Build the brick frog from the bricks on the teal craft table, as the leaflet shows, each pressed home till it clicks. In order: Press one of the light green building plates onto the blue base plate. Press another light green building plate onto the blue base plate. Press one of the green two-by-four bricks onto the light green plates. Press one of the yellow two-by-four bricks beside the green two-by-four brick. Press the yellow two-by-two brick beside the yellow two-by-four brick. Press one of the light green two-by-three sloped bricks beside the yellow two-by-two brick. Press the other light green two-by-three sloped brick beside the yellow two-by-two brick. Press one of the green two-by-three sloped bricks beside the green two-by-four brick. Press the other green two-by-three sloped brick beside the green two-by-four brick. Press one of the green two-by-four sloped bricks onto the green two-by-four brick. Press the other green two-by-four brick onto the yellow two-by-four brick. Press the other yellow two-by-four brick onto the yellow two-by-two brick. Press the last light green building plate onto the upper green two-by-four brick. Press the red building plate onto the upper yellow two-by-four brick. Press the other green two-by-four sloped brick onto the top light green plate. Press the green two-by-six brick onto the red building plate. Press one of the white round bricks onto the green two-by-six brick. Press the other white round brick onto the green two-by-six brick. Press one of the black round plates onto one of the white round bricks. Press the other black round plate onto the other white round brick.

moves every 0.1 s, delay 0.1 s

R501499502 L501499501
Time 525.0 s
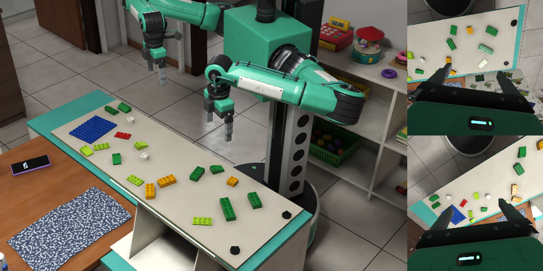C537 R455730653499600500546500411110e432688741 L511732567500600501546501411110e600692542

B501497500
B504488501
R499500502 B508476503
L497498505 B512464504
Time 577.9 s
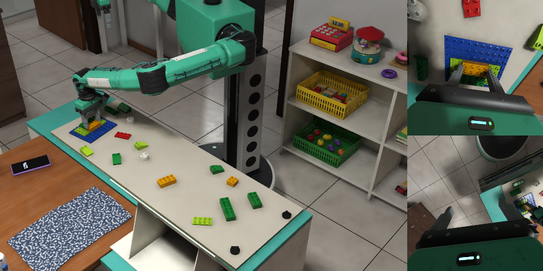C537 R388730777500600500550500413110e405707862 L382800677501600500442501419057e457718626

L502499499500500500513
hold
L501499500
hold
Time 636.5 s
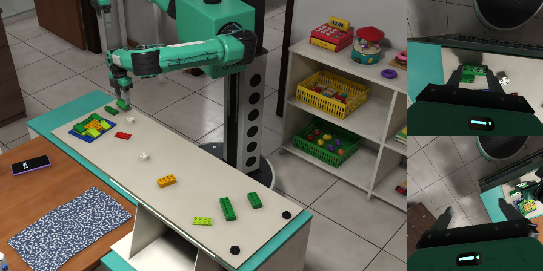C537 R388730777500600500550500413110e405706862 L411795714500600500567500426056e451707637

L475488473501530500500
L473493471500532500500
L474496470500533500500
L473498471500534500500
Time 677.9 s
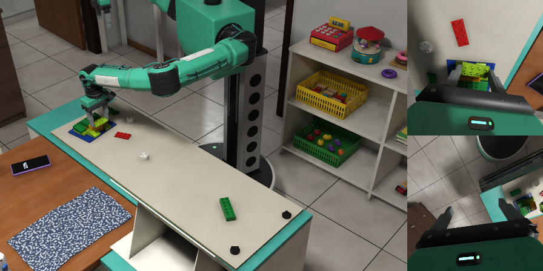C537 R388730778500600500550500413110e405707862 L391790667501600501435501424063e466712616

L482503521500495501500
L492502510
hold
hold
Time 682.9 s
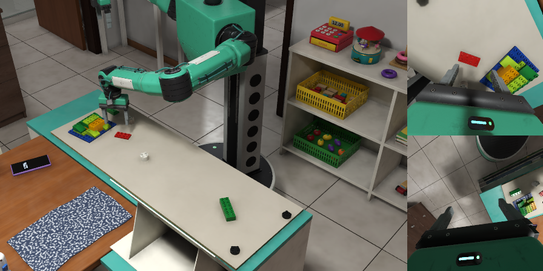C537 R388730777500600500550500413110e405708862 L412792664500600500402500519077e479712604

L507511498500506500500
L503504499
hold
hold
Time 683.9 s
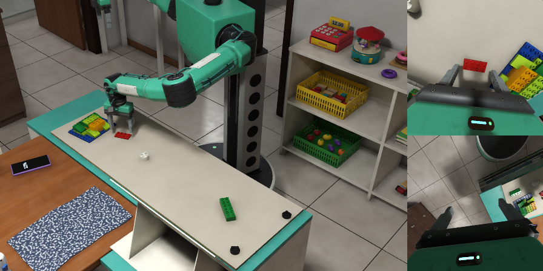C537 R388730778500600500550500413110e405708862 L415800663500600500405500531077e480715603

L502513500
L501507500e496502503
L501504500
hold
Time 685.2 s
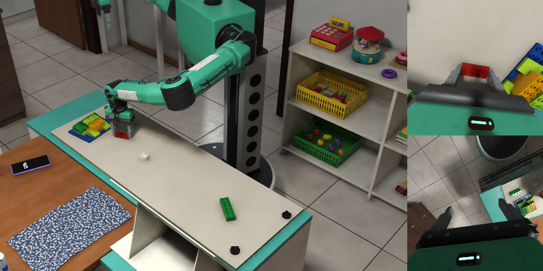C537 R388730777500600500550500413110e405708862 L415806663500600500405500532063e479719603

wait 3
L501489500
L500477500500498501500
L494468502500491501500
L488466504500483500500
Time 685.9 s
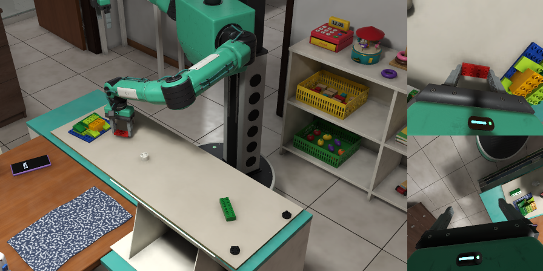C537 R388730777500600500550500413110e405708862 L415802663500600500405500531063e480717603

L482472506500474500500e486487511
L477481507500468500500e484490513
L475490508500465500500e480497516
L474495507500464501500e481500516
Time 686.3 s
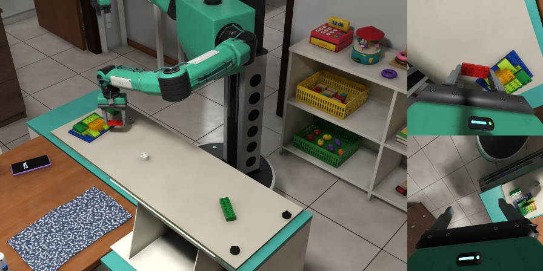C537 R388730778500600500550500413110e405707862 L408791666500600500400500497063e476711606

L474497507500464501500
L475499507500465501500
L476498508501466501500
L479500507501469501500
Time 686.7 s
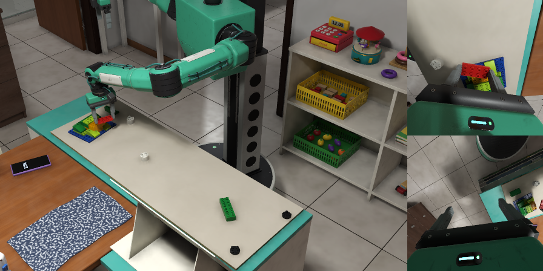C537 R388730777500600500550500413110e405707862 L396789669501600500415501447063e468712613

L484502505500476501500e488502513
L489503503500484501500e491501510
L495501502500492500500
L499500500500497500500
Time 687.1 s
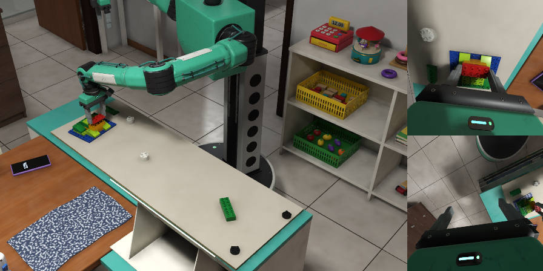C537 R388730777500600500550500413110e405708862 L389790671500600501439501421063e463713618

hold
hold
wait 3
L501502500
L501505501500500499500
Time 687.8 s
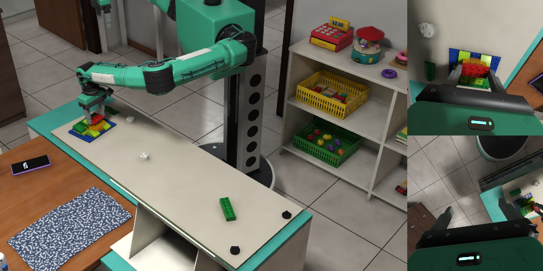C537 R388730777500600500550500413110e405708862 L388791672500600501441501419063e463713619

L500507502
L500507502
L500505502
L501504502
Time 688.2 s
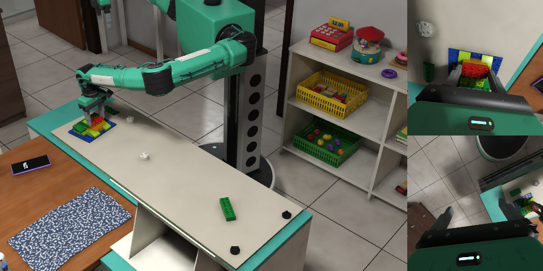C537 R388730777500600500550500413110e405708862 L388794672501600501441501419063e462715620

L502509501
L502514500
L502515500
hold
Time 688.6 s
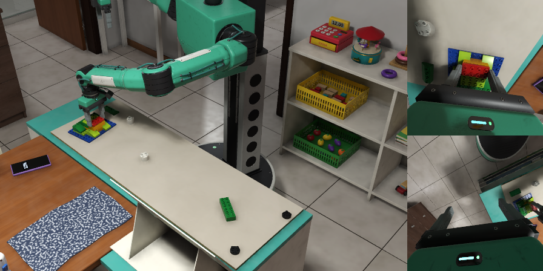C537 R388730778500600500550500413110e405708862 L388795673500600501441501419063e461716620

L502505500
L502500500
L502499500
L502499500500500500500
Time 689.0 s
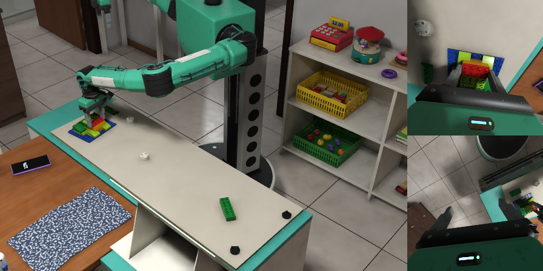C537 R388730777500600500550500413110e405708862 L388795673501600501441501419063e461716620

hold
hold
L502499500500500500514
hold
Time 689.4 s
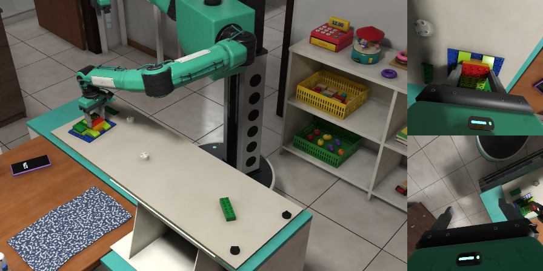C537 R388730777500600500550500413110e405708862 L388795673501600501441501419063e462716620

hold
hold
L501497500
L501490501500501500500
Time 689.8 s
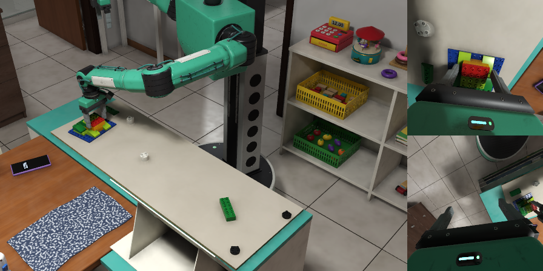C537 R388730777500600500550500413110e405708862 L388795673501600501441501419077e462716620

L501483502500504500500e500490501
L503482508500511500500e498489503
L505486514500518500500e496494505
L506491520500525500500e494498507
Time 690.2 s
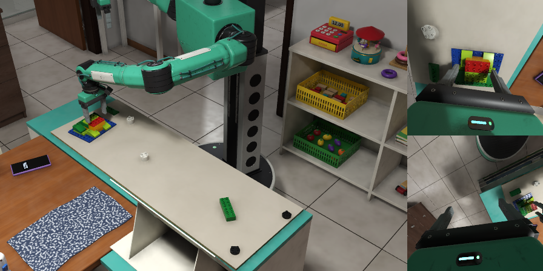C537 R388730777500600500550500413110e405707862 L388789675501600501433501426077e461713620

L507496524500531500500e492498510
L507497526500533500500
L508499526500534500500
L508499526500533500500
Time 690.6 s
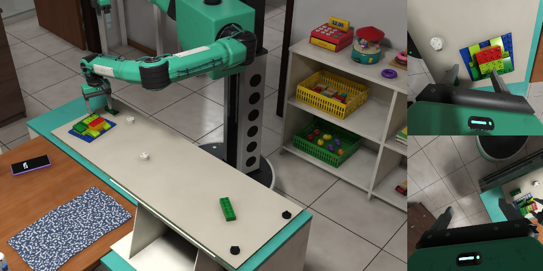C537 R388730777500600500550500413110e405707862 L391788684501600500410501456077e459711624

L507500526500533500500
L507500527500534500500e490501514
L507501526500534500500e491501513
L508503526500534500500e490503515
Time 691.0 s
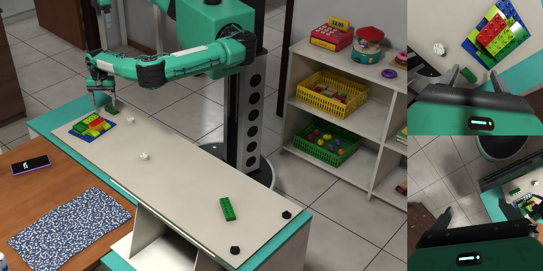C537 R388730777500600500550500413110e405707862 L394788696500600500401500511077e456712628

L508505526500533500500e491505514
L507509524500531500500
L506512521500528500500
L505517515500520500500
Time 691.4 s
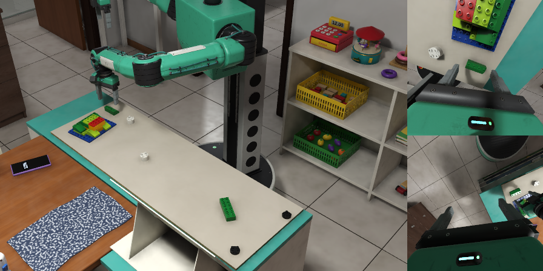C537 R388730777500600500550500413110e405707862 L396791707500600499416500554077e452714634

L503517509501512500500
L502511504
L502504501500501500500
hold
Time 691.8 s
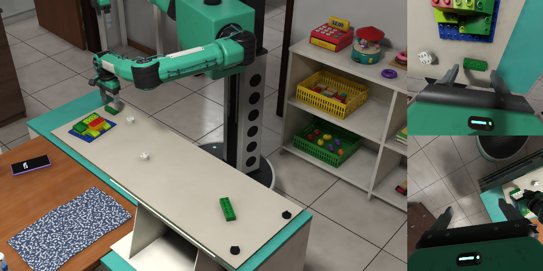C537 R388730777500600500550500413110e405707862 L397797711500600500425500567077e450718637

hold
hold
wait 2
L501507499500501500500
L502515499
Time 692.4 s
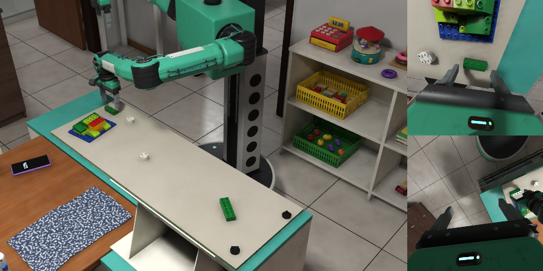C537 R388730777500600500550500413110e405707862 L397797710500600500425500567077e450718637

L502518500
L501514500e498507504
L501509500
L501504500
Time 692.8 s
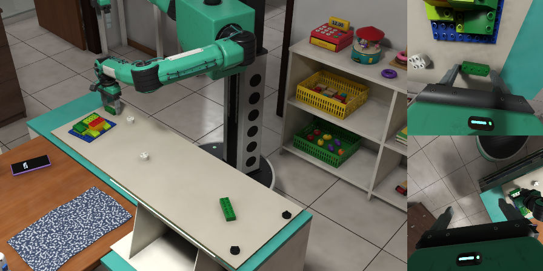C537 R388730777500600500550500413110e405707862 L397804710500600500426500567077e450722638

L501501500
hold
L501499499500500500460
L501499500500500500460
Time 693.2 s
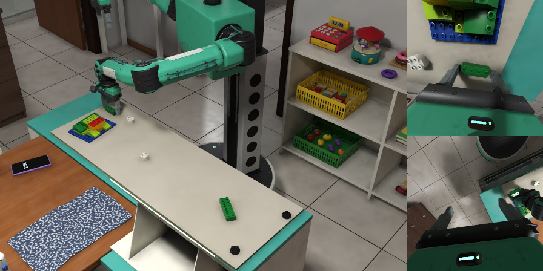C537 R388730777500600500550500413110e405708862 L397805710500600500426500567077e450723638

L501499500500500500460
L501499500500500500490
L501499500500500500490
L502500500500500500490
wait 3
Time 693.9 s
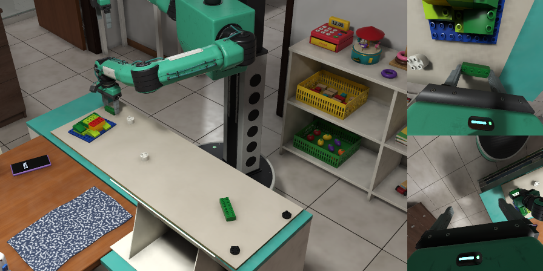C537 R388730777500600500550500413110e405708862 L397805711500600500426500567063e450723638

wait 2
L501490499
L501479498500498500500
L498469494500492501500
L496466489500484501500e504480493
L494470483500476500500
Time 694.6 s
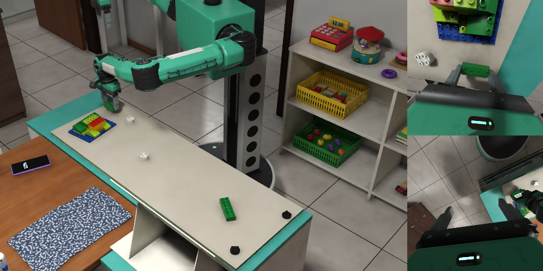C537 R388730777500600500550500413110e405708862 L397798710500600500423500564063e450719637

L492478479500470500500
L491487477500467500500
L491491476500466500500e506495491
L491495476500466500500e505495493
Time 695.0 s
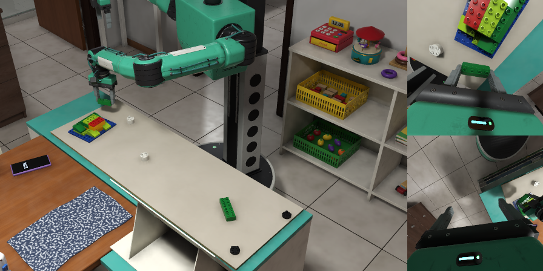C537 R388730777500600500550500413110e405707862 L393789702500600500404500528063e453714632

L491497476500466501500
L491499476500466501500
L491498477500466500500
L491499477500466500500
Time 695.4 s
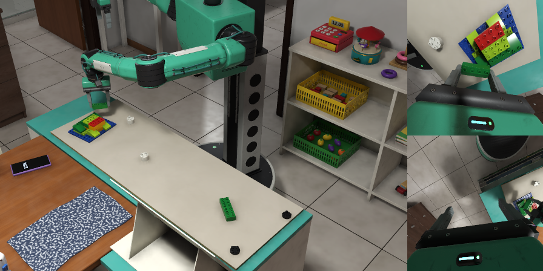C537 R388730778500600500550500413110e405708862 L389788692500600500402500479063e455712629

L491499477500467501500e502500496
L492499478500469501500e503497496
L493499480500472500500
L495502485500478500500
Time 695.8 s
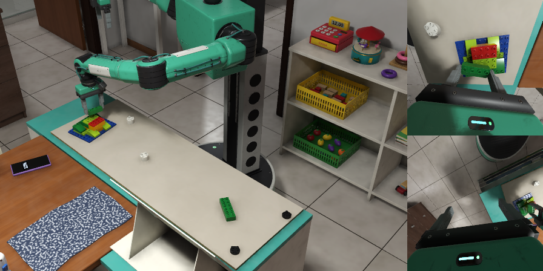C537 R388730777500600500550500413110e405707862 L384787682500600501423501436063e457712626

L496503489500485501500
L499503494500492501500
hold
hold
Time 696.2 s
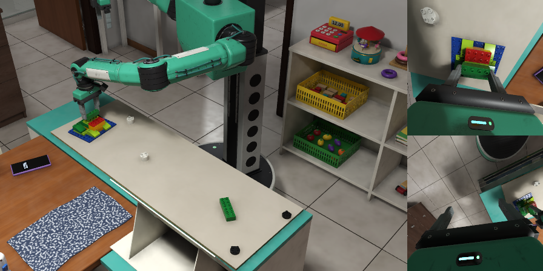C537 R388730777500600500550500413110e405707862 L382789677500600501441501419063e458713625

hold
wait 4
L501501500
L500504500500500499500
L500506500
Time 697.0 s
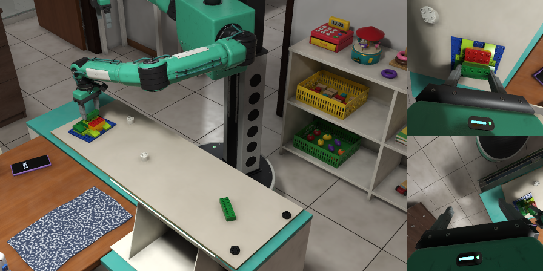C537 R388730777500600500550500413110e405707862 L382789677500600501441501419063e458713625

L500506500
L499504500
L499502500
hold
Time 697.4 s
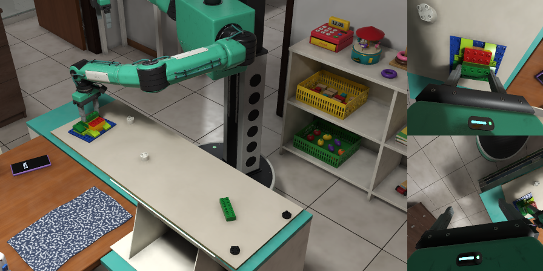C537 R388730777500600500550500413110e405707862 L381792677501600501441501419063e457715626

L502502499
L502508499
L502515499
L502516499
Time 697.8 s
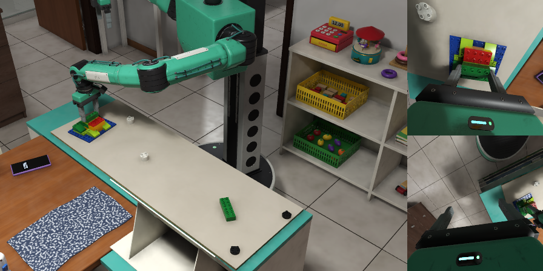C537 R388730778500600500550500413110e405707862 L381792677501600501441501419063e457715626

L502513499
L502507499
L502502499e500497501
L502500499e498498502
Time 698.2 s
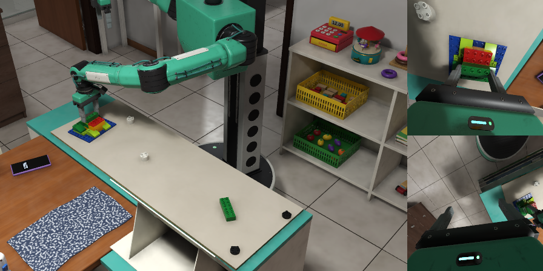C537 R388730778500600500550500413110e405707862 L381793677501600501441501419063e457716627

hold
hold
hold
L502500500500499500514
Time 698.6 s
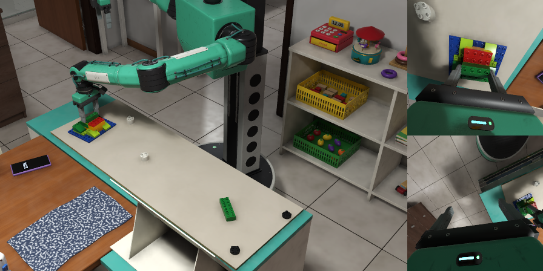C537 R388730777500600500550500413110e405707862 L381793677501600501441501419063e457715627

hold
hold
hold
L502497500
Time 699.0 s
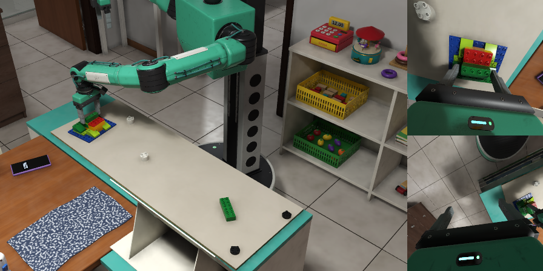C537 R388730777500600500550500413110e405707862 L381793677501600501442501419077e457715626

L502489499
L503480497
L512478490500498500500
L524483481500496500532
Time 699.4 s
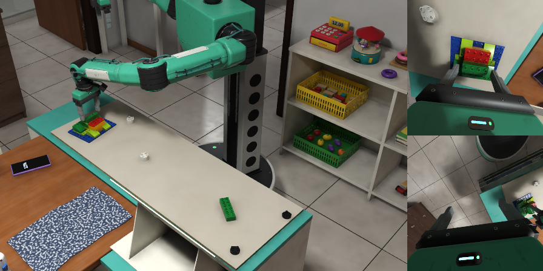C537 R388730777500600500550500413110e405707862 L382789677501600501442501419077e457713626

L536490469500494500500e530489467
L545496460500493500500e539490461
L550499456500492500500e544494460
L551499456500491500500e549496461
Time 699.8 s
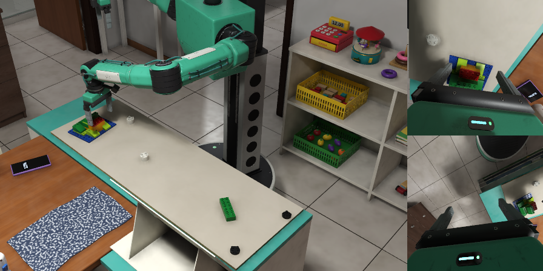C537 R388730777500600500550500413110e405707862 L397785663500600500449500414109e469708612

L551499456500491500500e552497464
L551500455500492499500e554497468
L552500455500492499500
L552500455500491499500
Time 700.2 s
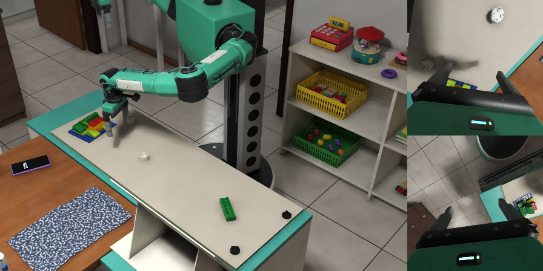C537 R388730777500600500550500413110e405707862 L417784644500600500460500408109e491706597

L552500455500491499500
L552500456500491500500e562503483
L551500456500491500500e564502487
L551500456500491500500e564502492
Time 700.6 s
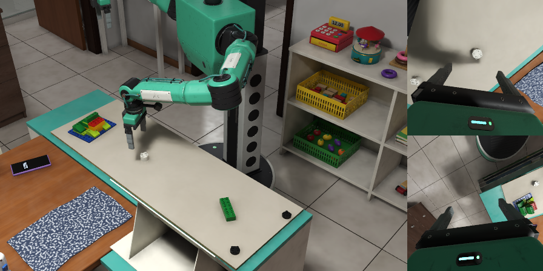C537 R388730777500600500550500413110e405707862 L438784625500600500473500404109e518708587

L551500456500492499500
L550499456500492499500
L550499456500491499500
L551500457500491500500
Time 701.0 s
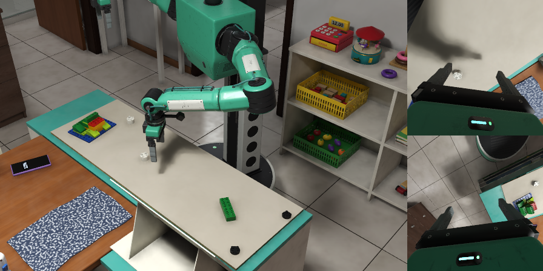C537 R388730777500600500550500413110e405708862 L459784606500600501485501401109e545710585

L550500457500492500500
L550499457500492500500
L550499456499491500500
L550499456499491499500
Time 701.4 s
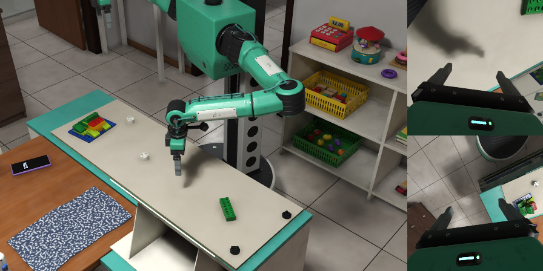C537 R388730777500600500550500413110e405708862 L480784587499600501497501400109e570715589

L550500457500491499500
L549500457500491500500
L550503457500491500500
L549506458499492500500
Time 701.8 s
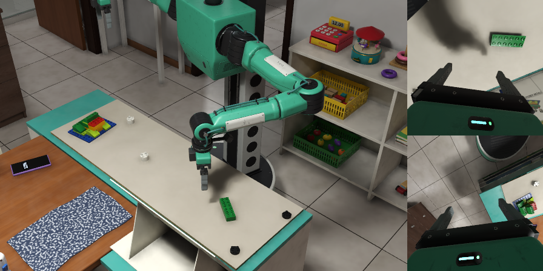C537 R388730777500600500550500413110e405708862 L500785568499600501510501401109e587719597

Re499500500 L545514462499493499500e517507511
L538522468499494499500e509507507
L523525479499496500500
L512523490499497500500
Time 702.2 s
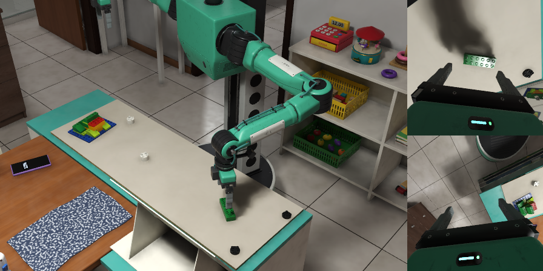C537 R388730777500600500550500413110e405707862 L518792553500600500520500402109e595721602

L504513498
L501503500500500500500
hold
hold
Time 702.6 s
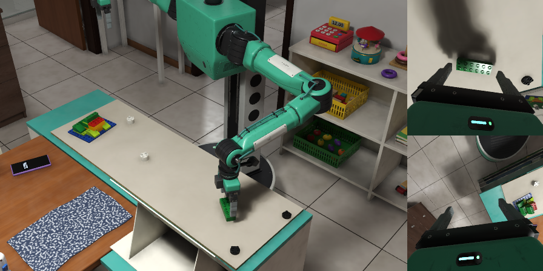C537 R388730777500600500550500413110e405707862 L519797551500600500521500402109e595721602

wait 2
L499499502
hold
L499499502
hold
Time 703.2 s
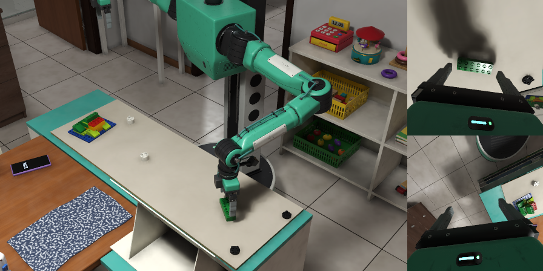C537 R388730777500600500550500413110e405707862 L519797551500600500521500402109e595721602

hold
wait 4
L501506501
L501512501
L500515501
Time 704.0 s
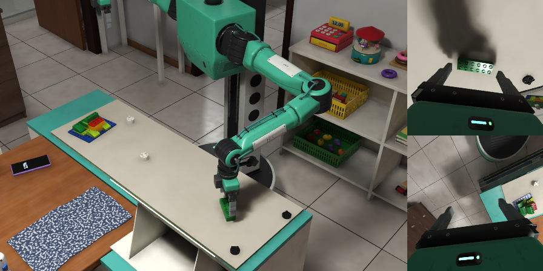C537 R388730777500600500550500413110e405707862 L519798552500600500521500402109e595721601

L500512500
L501508501
L500504501
L500501501
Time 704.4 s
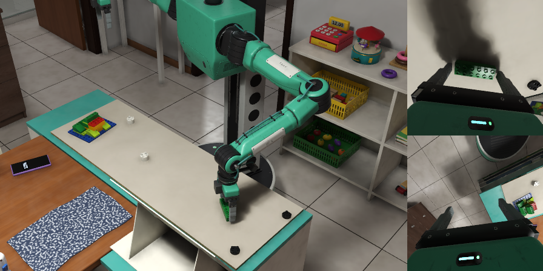C537 R388730777500600500550500413110e405707862 L519803551500600500521500402109e593721600

hold
L501499501500499500460
L500499501500499500460
L500499500500500500460
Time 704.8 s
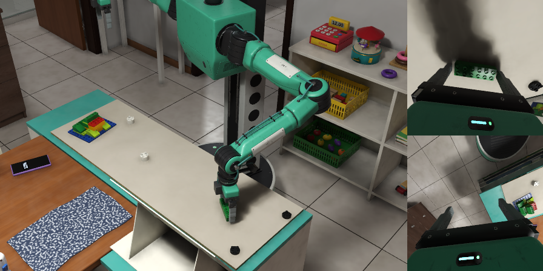C537 R388730777500600500550500413110e405707862 L519804552500600500522500402099e593721600

L500499500499500500490
L501499501499500500490
L501499501500500500490
hold
